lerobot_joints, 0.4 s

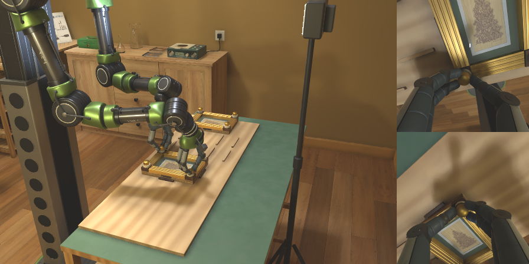R joints -8 9 87 26 -72 132, 547 -119 887, -6 -6 -100, -60 -80 8, 12, tips 0 -18 144, 12 11 146, -12 12 146. L joints -24 -3 101 36 -99 90, 387 27 886, 4 6 -100, -49 -87 -7, 13, tips 0 19 144, 12 -11 146, -12 -11 146. Torso joints 741. Camera 888 -1212 1572, -25 87 -43, 96 27 -1
{"right_j1.pos": -7.7, "right_j2.pos": 8.8, "right_j3.pos": 87.1, "right_j4.pos": 26.1, "right_j5.pos": -71.6, "right_j6.pos": 131.7, "right_grip.pos": 10, "right_thumb_x.pos": 0.0, "right_thumb_y.pos": -18.2, "right_thumb_z.pos": 144.3, "right_index_x.pos": 11.5, "right_index_y.pos": 10.7, "right_index_z.pos": 145.7, "right_middle_x.pos": -11.5, "right_middle_y.pos": 11.7, "right_middle_z.pos": 146.1, "left_j1.pos": -23.8, "left_j2.pos": -3.1, "left_j3.pos": 100.7, "left_j4.pos": 36.3, "left_j5.pos": -99.2, "left_j6.pos": 89.6, "left_grip.pos": 10, "left_thumb_x.pos": 0.0, "left_thumb_y.pos": 19.3, "left_thumb_z.pos": 144.2, "left_index_x.pos": 11.5, "left_index_y.pos": -10.7, "left_index_z.pos": 145.5, "left_middle_x.pos": -11.5, "left_middle_y.pos": -11.2, "left_middle_z.pos": 145.7, "t1.pos": 740.7}

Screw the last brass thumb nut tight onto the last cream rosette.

{"right_j1.pos": -9.9, "right_j2.pos": 6.6, "right_j3.pos": 89.9, "right_j4.pos": 14.9, "right_j5.pos": -62.8, "right_j6.pos": 154.6, "right_grip.pos": 0, "right_thumb_x.pos": 0.0, "right_thumb_y.pos": -10.6, "right_thumb_z.pos": 141.7, "right_index_x.pos": 11.5, "right_index_y.pos": 4.6, "right_index_z.pos": 143.6, "right_middle_x.pos": -11.5, "right_middle_y.pos": 3.7, "right_middle_z.pos": 143.1, "left_j1.pos": -24.3, "left_j2.pos": 0.1, "left_j3.pos": 97.4, "left_j4.pos": 35.4, "left_j5.pos": -111.1, "left_j6.pos": 73.5, "left_grip.pos": 0, "left_thumb_x.pos": 0.0, "left_thumb_y.pos": 13.1, "left_thumb_z.pos": 142.2, "left_index_x.pos": 11.5, "left_index_y.pos": -5.3, "left_index_z.pos": 143.3, "left_middle_x.pos": -11.5, "left_middle_y.pos": -6.1, "left_middle_z.pos": 143.8, "t1.pos": 740.7}
